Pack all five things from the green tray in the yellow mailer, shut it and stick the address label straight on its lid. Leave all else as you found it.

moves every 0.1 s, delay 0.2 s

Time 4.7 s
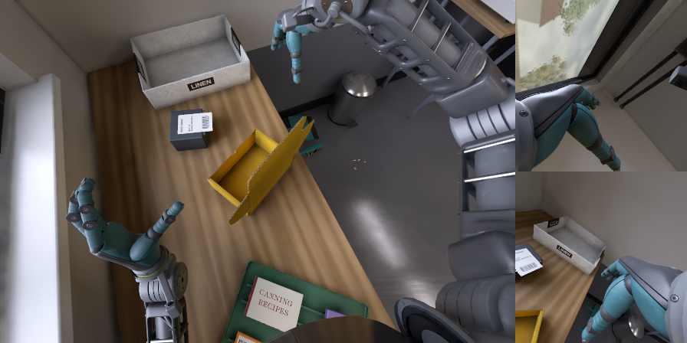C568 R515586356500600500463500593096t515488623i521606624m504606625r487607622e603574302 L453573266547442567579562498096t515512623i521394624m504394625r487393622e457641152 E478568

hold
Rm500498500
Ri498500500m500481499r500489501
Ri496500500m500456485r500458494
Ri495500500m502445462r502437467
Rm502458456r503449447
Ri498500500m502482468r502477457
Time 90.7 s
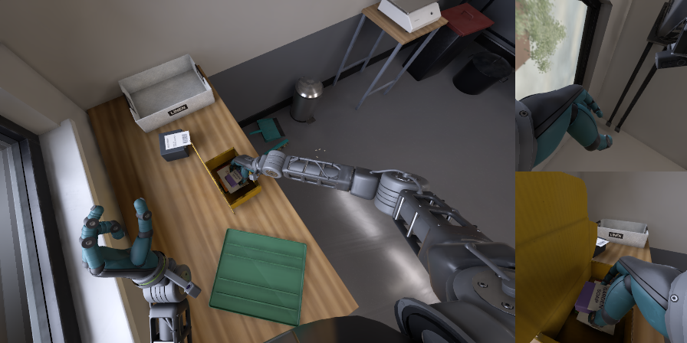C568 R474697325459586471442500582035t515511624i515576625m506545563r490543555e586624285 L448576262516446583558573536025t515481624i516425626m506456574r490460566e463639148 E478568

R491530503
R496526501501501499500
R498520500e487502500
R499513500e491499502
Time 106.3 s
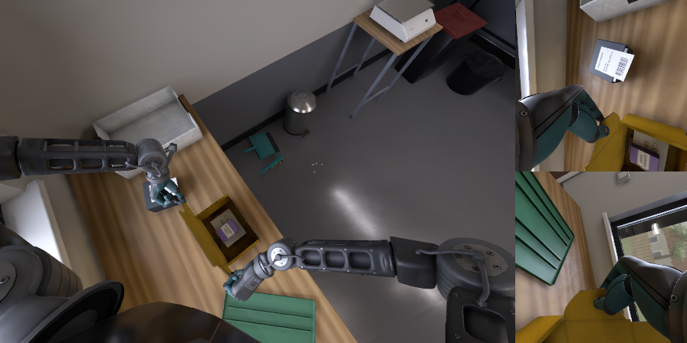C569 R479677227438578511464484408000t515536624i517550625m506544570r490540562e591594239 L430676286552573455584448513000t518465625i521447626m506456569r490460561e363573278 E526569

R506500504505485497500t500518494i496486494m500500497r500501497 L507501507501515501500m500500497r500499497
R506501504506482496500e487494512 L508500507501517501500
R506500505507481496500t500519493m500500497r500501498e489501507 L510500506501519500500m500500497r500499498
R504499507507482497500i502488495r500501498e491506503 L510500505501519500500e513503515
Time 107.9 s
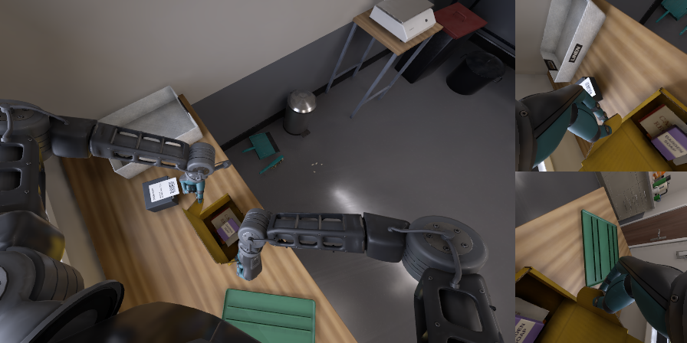C569 R484677239442581497546530417000t517537624i517551625m506545562r490543556e579594247 L445676289493574433564452440000t520465625i524448626m506455563r490457556e386582300 E526569

R502506513507491508500 L515507495497511503500
R505509514504495508500 L515509499498507505500t503482493i503515494
R509513514500500508500 L515513503498503507500
R511517513496504507500 L515517506499500508500
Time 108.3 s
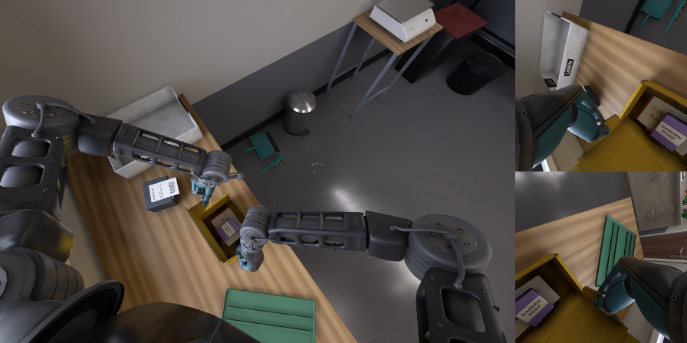C569 R484679246433574495557546432000t518537624i517552626m506545562r490543556e580594246 L451678287475571434552452429000t517463624i516448626m506455563r490457556e399586306 E526569

R513521511493507505500t498516494i503484493 L514521509499498509500e537514507
R512523509492508505500 L512523509499498509500
R511522507492508504500 L510522508499498508500t500483494i502516493
R509520505493507503500 L507520506499499506500
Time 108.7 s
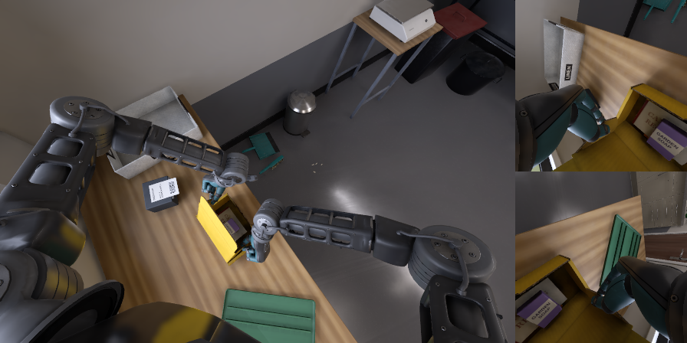C569 R489685251427568493549545426000t520537624i517552626m506545562r490543556e584600241 L457685290466566433557458429000t519462624i518448626m506455563r490457556e414592309 E526569

R506515503495505502500t495515494i503483493 L504515505500500504500
R504510502497503501500 L502510503500500502500i494516492
L501505502
hold
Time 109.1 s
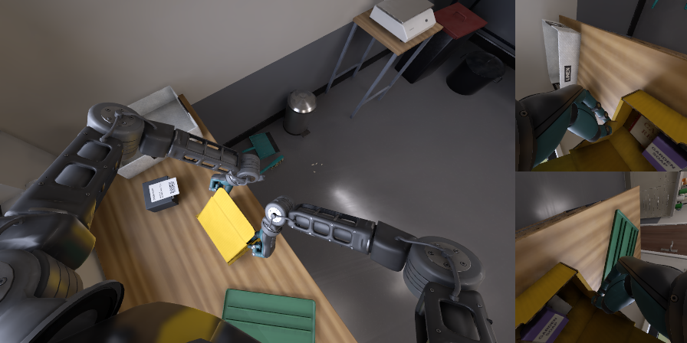C569 R493692252424564491542539418000t520538624i517552626m506545562r490543556e584605238 L460692293460562432561462430000t521465625i527451625m506455563r490457556e422597308 E526569

Lt503481493i502513495
hold
R500500500500500500500
Lt502483493i502515493
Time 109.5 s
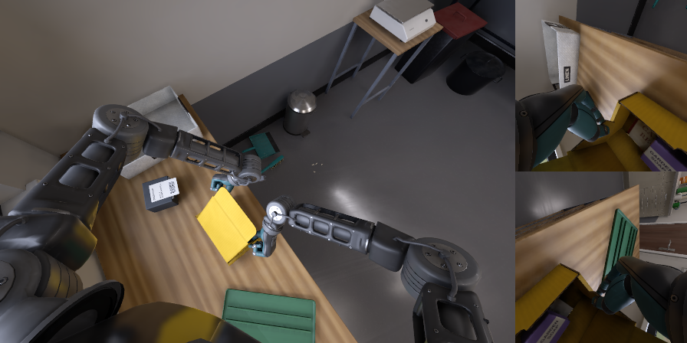C569 R493693252424564491542538418000t519537624i519552626m506545562r490543556e583605238 L460693293461562432561462430000t518462624i518448626m506455563r490457556e422597308 E526569

Rt495516494
L500501500
Rt496513496i501485494
Rt498506499i500494498
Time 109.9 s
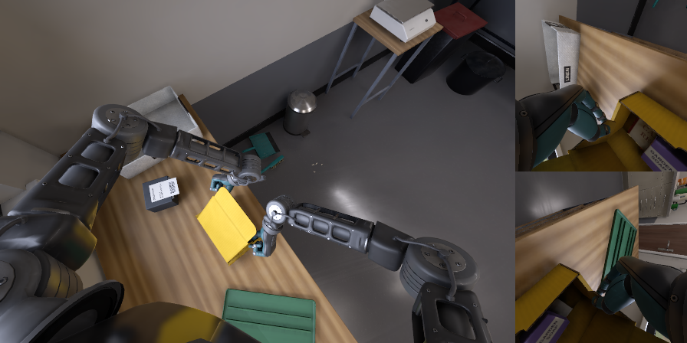C569 R493693252424564490542537418000t519537624i519552626m506545562r490543556e583605238 L460693293461562432561462430000t519463624i522449625m506455563r490457556e422597308 E526569

Rt500499500i500501500
Rt500498500i500503500 Li498515493
Rt500496500i500504500
Rt498487500i499518500m500499504r500499504 Li496516493
Rt496486500i498518498m500499506r500499505 Lt499480493i493515493
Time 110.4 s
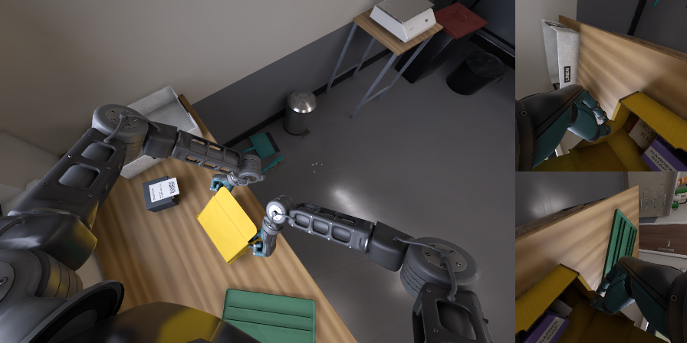C569 R493693252424564490542538418000t520535624i519555626m506545562r490543556e583605238 L460693293460562432561462430000t521464625i526450625m506455563r490457556e422597308 E526569

Rt496493500i496511499m500500506r500499505
Rt497500500i497501499m500500506r500499505 Lt503480492i501512495
Rm500500506r500499505
Rm500500502r500499504
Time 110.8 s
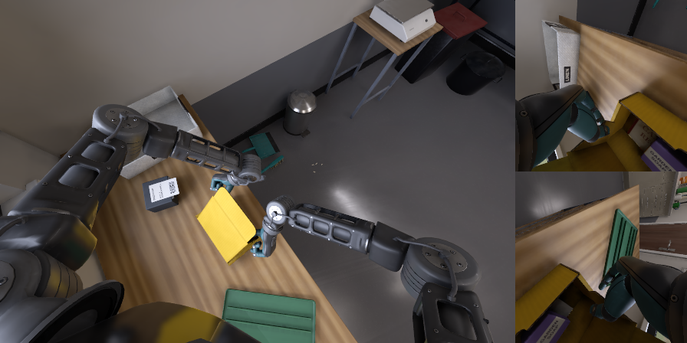C569 R493693253424564491542538418019t516524624i515570625m506544569r490542561e583605238 L460693293461562432561462430000t517463624i517450625m506455563r490457556e422597308 E526569

R502500501m500500502
R505499503501501500500m500500502
R510497507r500500501
R514494510
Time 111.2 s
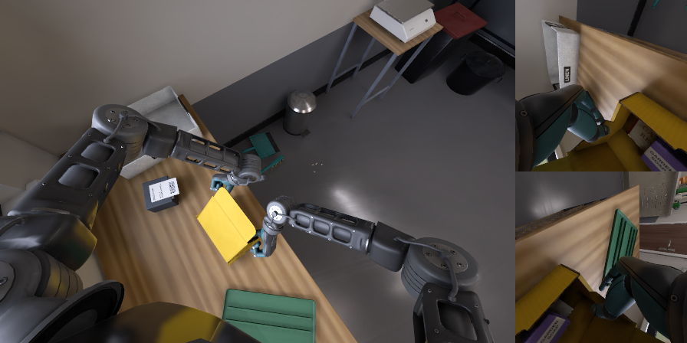C569 R494693253424564492541539418016t515525624i515569625m506543573r490541565e584605238 L460693293461562432561462430000t517463624i517449625m506455563r490457556e422597308 E526569

R518492511
R522491509
R525491503
R527492496501500501500t500497500i500502500
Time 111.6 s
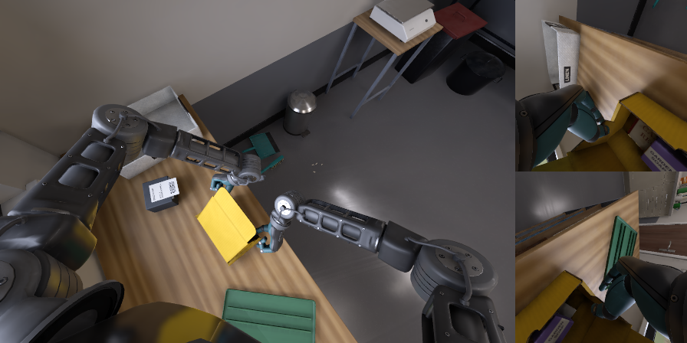C569 R501689258424564492541539418016t515525624i515569625m506543574r490541566e588602236 L460693293461562432561462430000t517463624i517449625m506455563r490457556e422597308 E526569

R526493490504500504500
R523492487507499507500
R518491489512497511500
R513490494516496513500
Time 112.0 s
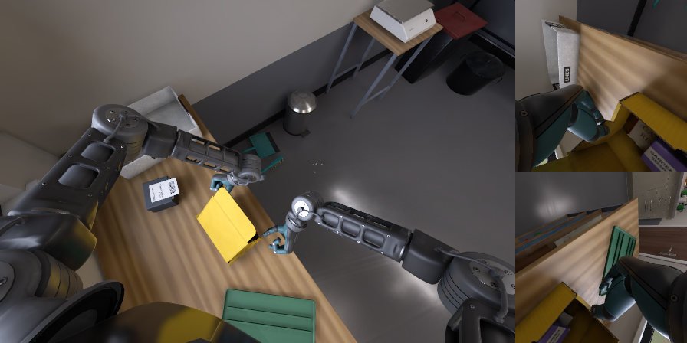C569 R511686255421561495540544419019t515523624i515571625m506543574r490541566e596599231 L460693293461562432561462430000t517463624i517449625m506455563r490457556e422597308 E526569

R510488498520496514500
R509487500523496514500
R508487501524495512500
R506487502525495509500
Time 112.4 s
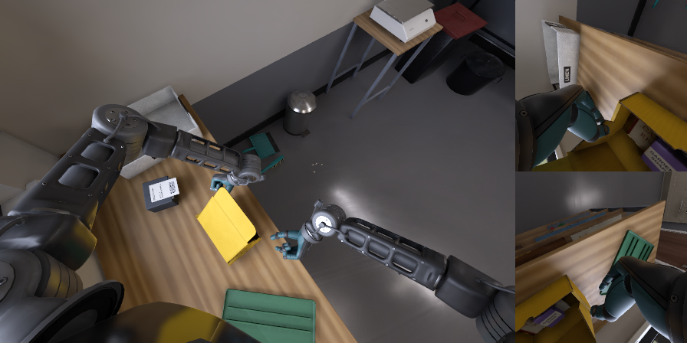C569 R516680254410543505532573439020t515522624i515571625m506544574r490541566e610596214 L460693293461562432561462430000t517463624i517449625m506455563r490457556e422597308 E526569

R504486503526495506500 Lt502481493
R503485503527495504500
R499484506527495503500e509492480
R494483508527495502500e506494486
